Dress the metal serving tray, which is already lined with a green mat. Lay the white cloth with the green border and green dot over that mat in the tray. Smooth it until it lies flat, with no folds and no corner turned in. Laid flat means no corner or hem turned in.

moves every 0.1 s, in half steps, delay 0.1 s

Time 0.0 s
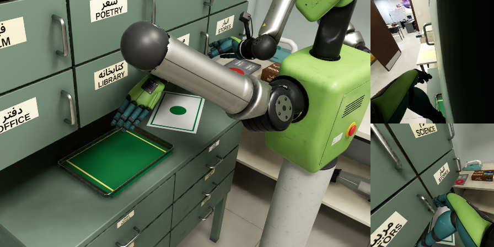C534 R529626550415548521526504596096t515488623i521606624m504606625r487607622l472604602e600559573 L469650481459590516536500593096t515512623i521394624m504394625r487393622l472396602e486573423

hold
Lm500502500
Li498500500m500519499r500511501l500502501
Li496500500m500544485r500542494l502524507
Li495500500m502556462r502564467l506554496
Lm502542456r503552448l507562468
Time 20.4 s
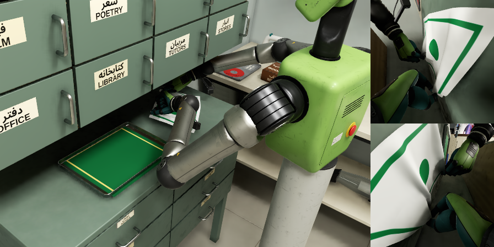C534 R492707622427556539453500412000t514536625i517549625m506544566r490541558l479540553e607640600 L484706574419557514483500401000t516459623i516444624m507455563r490457556l478458551e505685461

Rm500501498l500501499
Rm500501498r500501499l500501499
Ri502490496r499501499 Lt500495499
hold
Rr500501499 Li500505498
Li501506498
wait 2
R508486497502500506500 L508486499500504502500t500495498
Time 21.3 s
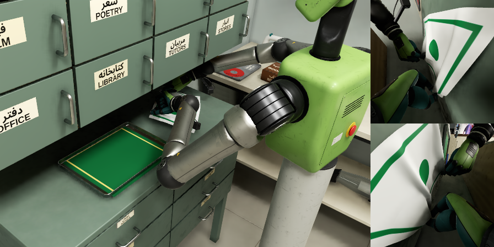C534 R492707622427556539453500412000t515536626i518549625m506545563r490543556l478541551e607640600 L484706574419557514483500401000t516459623i516445625m507455563r490457556l478458551e505685461

R516470495507502511500 L514468499500506506500
R524458494509504517500t501516495i501489496 L520456498503510512500
R529452490512504521500i501490496 L522452496503514514500
R543448484514506523500i502489496 L529448492505520518500
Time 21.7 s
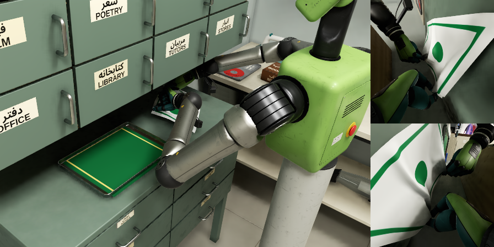C534 R495701621424549542452500412000t515536626i517550625m506545563r490543556l478541551e615640603 L486700574417553519478501402000t516459623i517445625m507455563r490457556l478458551e503684460

R553446482514510525500 L535444489508526519500
R556448479514514523500t502518495i502487495 L535448487508530519500t500494498i501507498
R558450479514516521500t502520493i502484493 L535452487507530517500t500492498i501509497e467474465
R562448477516514523500t502521492i502482492 L539450485509530517500t501490497i502511496
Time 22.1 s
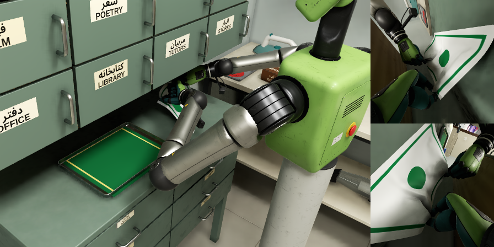C534 R505689618420531552445501416000t515537626i518550625m506545563r490543556l478541551e635645605 L493688573416540536461501408000t516459623i517445625m507455563r490457556l478458551e499681454

R564448479516512523500t503522492i504480491 L545448482511530517500t500491497i501509496
R567446480516508523500t503524491i504478490 L551446482513528515500t501489496i502512495
R567446480516506525500 L557446481513526515500t501488496i502514495
R569452482520504528500 L563452481515526517500t501490497i502512496
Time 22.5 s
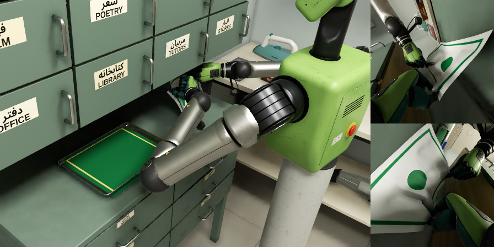C534 R519676613422511562438501421000t514538625i517551626m506545563r490543556l478541551e654656599 L503676570422525557441502419000t515458623i516444625m507455563r490457556l478458551e493677447

R567460482522502528500 L560460479515524517500t501488496i502514495
R548470474520500526500 L542468470517520513500t501486494i502516493
R525478462518500525500 L519474458517518511500t501487495i502515494
R495486444512500519500 L489484443515516509500t501486494i503517493
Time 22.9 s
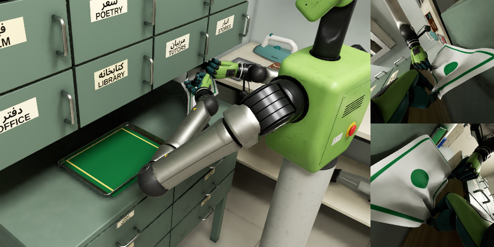C534 R533666608423487562437501422000t514539625i517551626m506545563r490543556l478541551e668671585 L516665565432509572428504431000t515458624i516444625m507455563r490457556l478458551e493676440

R474492430505500510500 L466492431513512507500t502484493i504518492
R461496417500500500500t502520493i503480492 L453498422510508503500
R461498413496500494500t502515495i502486494 L453498418508502501500
R461498413493500493500t502513496i502488496 L455500417506498501500i495517493
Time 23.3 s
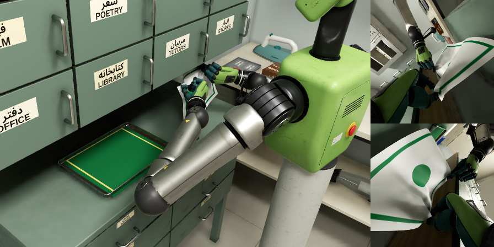C534 R529663594424478561437500422000t514539625i517551626m506545563r490543556l478541551e664681577 L511663551439499579421507439000t519458623i524445625m507455563r490457556l478458551e493670418

R460500411493500491500 L457500415504496500500t502487495i493512494
R461500413491498489500t502513496 L457500417502494498500i495511495
R461498415489498487500 L457500417498492498500i500513493
R459498413489498483500 L455500417496490496500
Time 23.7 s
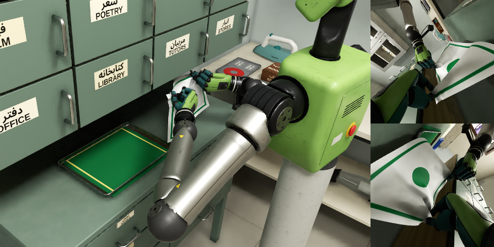C534 R520663575423486562437500422000t515538626i518552626m506545563r490543556l478541551e654681581 L501662532437497578422509438000t507453621i517448624m507455563r490457556l478458551e504666396

R459498413486496479500 L455500417496492496500
R459496413482496477500e406496502 L453500416498492498500i500513494
R459496413482498477500e401504486 L451500418498492500500
R459496413484502479500e397506472 L449500420500494502500
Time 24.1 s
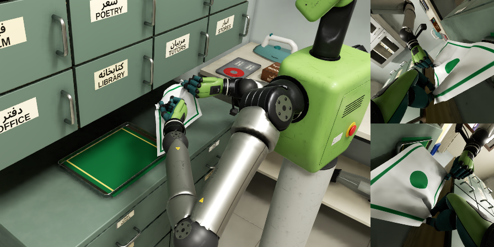C534 R511663556421504562438500421000t515538626i518552626m506545563r490543556l478541551e635680583 L491663514433501574426508433000t508452621i520450624m507455563r490457556l478458551e520661379

R457496415486504481500e396508460 L447500420502494504500
R461496415487504483500e403512446 L447500422500494504500
R463496413487506485500t501514496i501487495 L447500422498494502500
R465496419489508489500t501513496 L450500428498494500500
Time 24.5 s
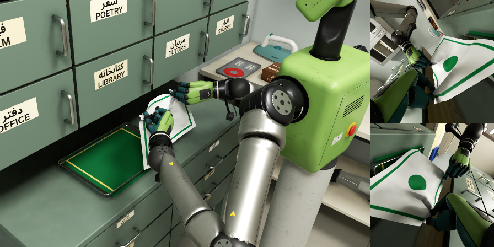C534 R502663537425522562436500423000t515538626i518552626m506545563r490543556l478541551e613682574 L480662496431500572428506431000t508453621i520450624m507455563r490457556l478458551e537661372

R468498426491508491500 L452500436498494500500t508492498i499510496
R472500434493506493500e437496447 L457500443498496498500t508494498i499508496
R475504444496506494500e444478473 L464502451498498498500t508500501i499503499m500499500
R477514460496506496500e453472492 L467514467496498496500t509499501
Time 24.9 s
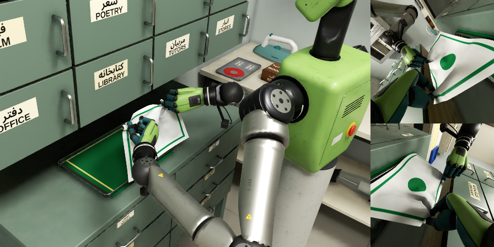C534 R495663521430532564432500427000t516538626i519552626m506545563r490543556l478541551e597683560 L470663481428501570430505428000t507453621i518449624m507455563r490457556l478458551e544659370

R474528476496506496500e466472503 L467528485494498497500
R474542496496504496500e479472518 L468540505494498495500
R473550512496502496500e487466533 L467548519491496491500i500505498
R472554522496502494500e487462537 L466550527489496489500
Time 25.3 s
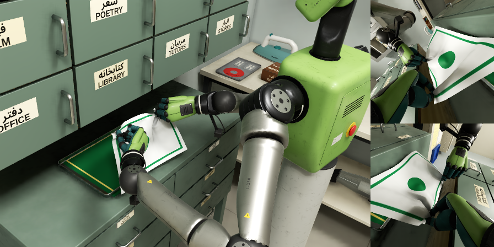C534 R490667515434535567429500430000t516538626i519552626m506545563r490543556l478541551e589677560 L464667477428505569431504428000t507453621i518449624m507455563r490457556l478458551e541658370

R466554527496502494500t500514495e483458536 L462550529487498487500t509497500i500506498
R460552529496502496500e481454532 L458548530487498487500t509495499i500508497
R459548534498502496500t501516495i500485494e486468519 L454546532489498487500t510493498i501510496
R457546534t501518494i500483493e492488505 L455544534489498489500t510491497i502511495
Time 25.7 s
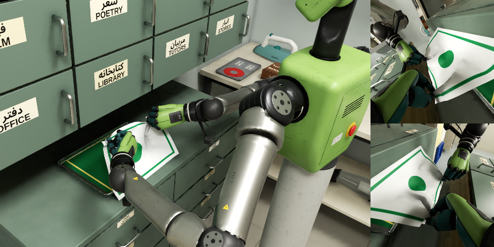C534 R482680521437539567427500431000t516538626i519551626m506545563r490543556l478541551e586668568 L455679483428518566433504426000t506453621i517449624m507455563r490457556l478458551e527656373

R455542534498500500500t501520493i501481492e496498496 L455540534491498491500t510489496i502513494
R453540536t501522492i501479491 L453538534491498493500t510488495i502515493
R453538536t502524491i502478490 L451536536493498493500
R451536536 L449534536494498495500i503514494
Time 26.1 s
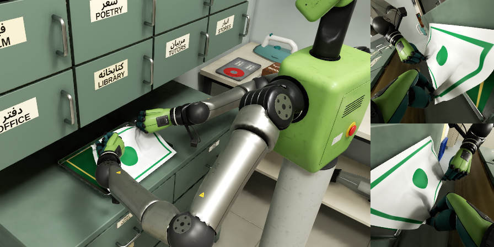C534 R473690529438540567427500432000t515538626i518551625m506545563r490543556l478541551e584667567 L445689491428528564434504425000t506453621i517450624m507455563r490457556l478458551e513654380

R449534538498500498500 L449532538492498495500t510487496
R447530539494500497500 L449530538487496491500
R449530538491498493500 L449530536485496485500
R459536534489498489500t503524491 L456534530483496483500
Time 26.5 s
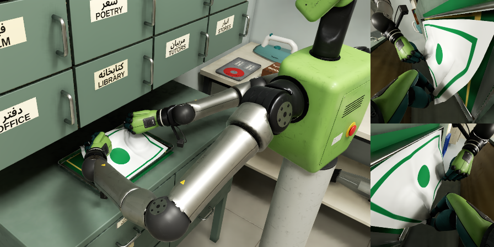C534 R461698537438542567427500432000t514538626i517551625m506545563r490543556l478541551e580666564 L433697499429536560436503423000t506454621i518450624m507455563r490457556l478458551e501653390

R468538525487500489500 L466538523480498482500
R479538516489500491500 L477538514483498483500
R487538509491500493500 L487536509487498487500
R494528504494500495500t503521492i504481492 L496528504491498493500t510489496i502511495
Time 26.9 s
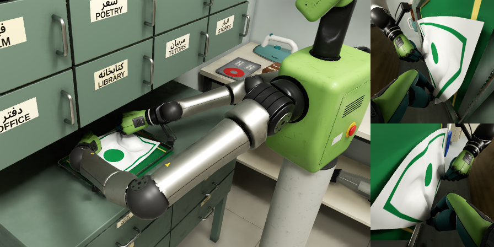C534 R454707543442552563427500432000t514538626i517551625m506545563r490543556l478541551e576662560 L425706504434552553438500422000t506454622i518451624m507455563r490457556l478458551e491650400

R498520502496498496500t502516495i502487495 L498520502496498494500t509495499i500506498
R500510502t502514496i502488496 L498510502t509496500i500504499
hold
Li500504498
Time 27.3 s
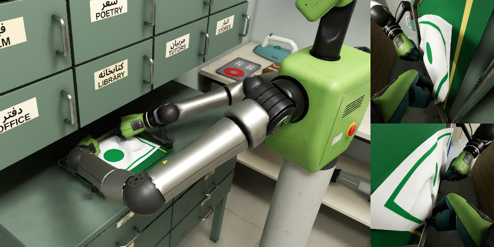C534 R454711543443556560427500431000t514538626i517551626m506545563r490543556l478541551e575662559 L425710505435557550439500421000t506455622i518451624m507455563r490457556l478458551e489651403

R500500500 Li500505498
Lt509495499
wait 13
R500502502t502514496i502489496 L500500498
R502502504t502505498i501497499m500500503r500499502l500500501 Lt510503501i500497500m500501503r500501502l500501501
R502502504t501490499i499514501m500499507r500498507l501497503 Lt509518503i498483502m500501506r500502507l501502505
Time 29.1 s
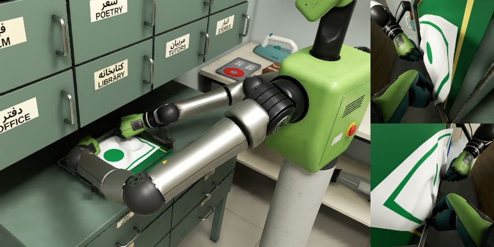C534 R454712543443556560427500431000t514538626i517551625m506545563r490543556l478541551e575662559 L425710505435557550439500421000t506455622i517451625m507455563r490457556l478458551e489651403

R502500506t501480499i498524501m500499507r500498506l501498507 L498500498t509527503i498478501m500502508r500502506
R504500506t500478499i498527499m500500506 Lt508528501i498478500m500501505l500501504
R504500506t500485499i499517499m500500502r500500502l500500504 L498500498t502516499i499484499r500500502
R504500506m500500502r500500502l500500502 L498500496m499500502r500500502l500500502
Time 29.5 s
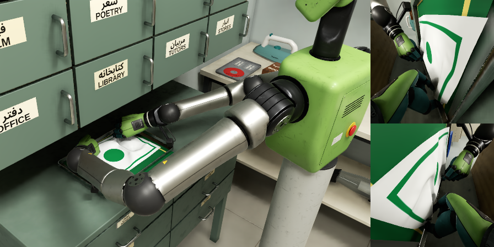C534 R454712545443556560427500431014t515526625i516566627m506544570r490541562l479539556e576663560 L424710505435557550439500421014t514474625i516434626m507456569r490459562l479460555e489651402

R504498506m500500503 L498498496i500496500m499500504r500500502
R506488505r500500502l500500501 L496488494r500500502
R507478507502500498500m500500502r500500502e500480522 L493478493498502502500r500500502l500500502
R507476509506494498500 L491476493497506506500
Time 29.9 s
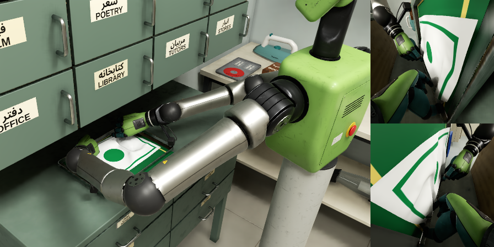C534 R456711546443556560427500431030t515516624i515578626m506544573r490541564l479539559e577662562 L424709504435557550439500421030t516485624i515422625m506457574r490459564l478461558e489650402

R507480511510490497500 L491480491497510508500t499499501
R509488513512486495500 L491486491495514512500
R509492513516484495500 L489492489493516515500
R507494513516482495500e502474522 L487494491493516517500l501500500
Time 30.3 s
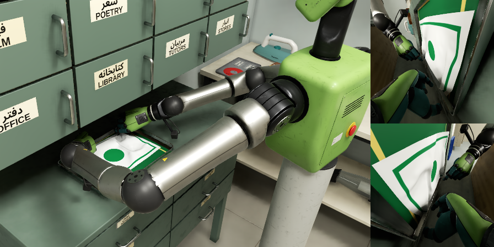C534 R457706548440553560432506427030t515515624i515578626m506544574r490541566l478539559e577656568 L422705502435555553433494426030t515484624i515422625m506457574r490459566l478461559e488647401

R507494513518482495500e504480522 L487494491495518516500
R509494511518482495500e506484520 L489494491495518516500
R507494511516482495500e505484518 L487494491493516517500
R507496511514484495500e505486516 L489494491493514515500
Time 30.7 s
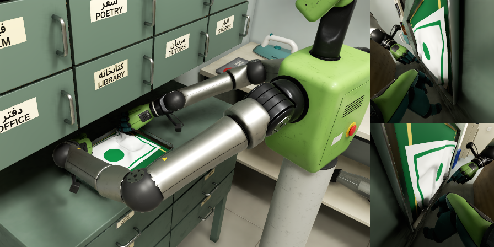C534 R458705551434548558443519420030t515515624i515578626m506544574r490541566l478539559e578652572 L419703500436549560426482436029t515484625i515422625m506457574r490459566l479461559e488648402

R507494509512486497500e505488514 L491496493495514512500
R505494508512488497500e503486512 L491496493495512510500
R505496508510490497500e501488508 L494498495497510508500
R502498506506494498500e500492506 L496498496499506506500
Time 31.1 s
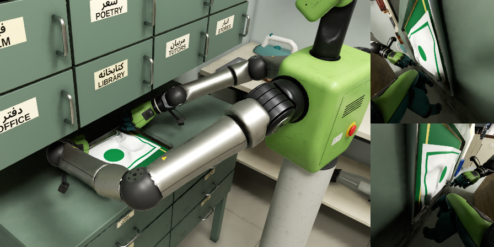C534 R460703553430545555452527417030t515515624i515578626m506544574r490541566l478539559e579649575 L418702499438545564422473444029t515484625i515422625m506457574r490459566l479461559e487648403

Re500496502
hold
hold
R496504504 L496508494
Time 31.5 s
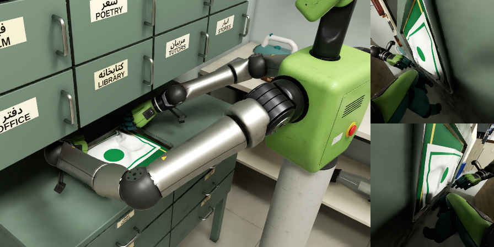C534 R460703554428544554456531416030t515515624i515578626m506544574r490541566l478539559e579648576 L417702498439544566421469447029t515484625i515422625m506457574r490459566l479461559e487648403

R493510507e499512492 L491516487
R494516504e501520490 L491520485
R496520502e503522490 L495520488
R498518502 L498518494
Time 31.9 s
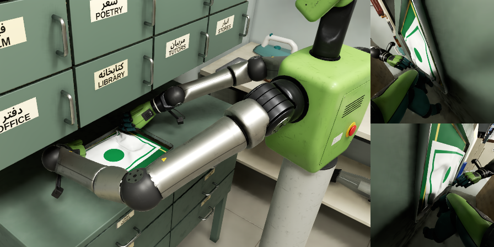C534 R459706555428544554456531416030t515515624i515578626m506544574r490541566l478539559e579650575 L415705496439544566421469447029t515484625i515422625m506457574r490459566l479461559e487649404

R500516500 L498516498
R500514500 L498512500
R500512498 L500510500
hold
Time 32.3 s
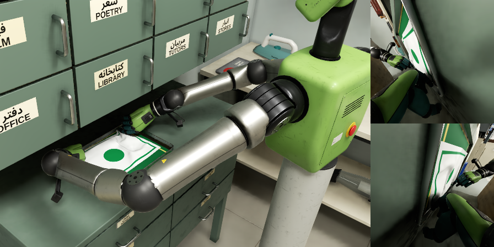C534 R459709555428544554456531416030t515515624i515578626m506544574r490541566l478539559e579653573 L415708495439544566421469447029t515484625i515422625m506457574r490459566l479461559e488651405

hold
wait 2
R500504502 L500504500
R500506502 L500508500
R500506500
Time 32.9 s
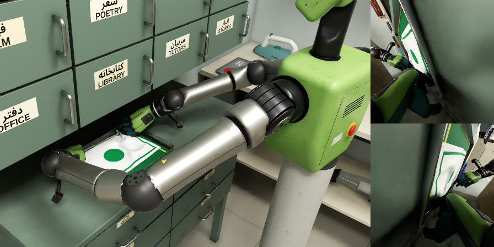C534 R459710555428544554456531416030t515515624i515578626m506544574r490541566l478539559e579653573 L415709495439544566421469447029t515484625i515422625m506457574r490459566l479461559e488651405

L500502500
hold
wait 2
R500500500 L500504500
L500506500
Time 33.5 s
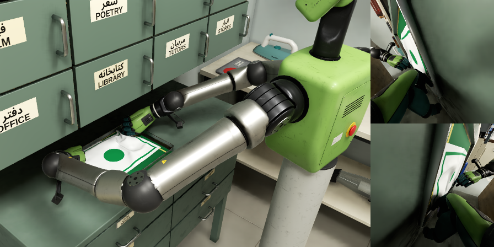C534 R459710555428544554456531416030t515515624i515577625m506544574r490541566l478539559e579654572 L415710495439544566421469447029t515484625i515422625m506457574r490459566l479461559e488652405

Ri500501500
L500504500
Li500499501
hold
Li501499501
L500502500
R500502502 L498502498
R502502504 L496502496
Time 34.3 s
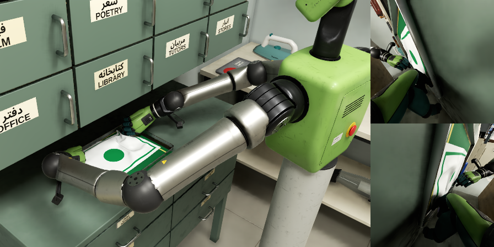C534 R459710555428544554456531416030t515515624i515578625m506544574r490541566l478539559e579654572 L415710495439544566421470447029t515484625i515422626m506457574r490459566l479461559e488652406

R507502507 L496502494
R507502509 L493502493i501500500
R507502511 L493502491
R507502509 L493502491
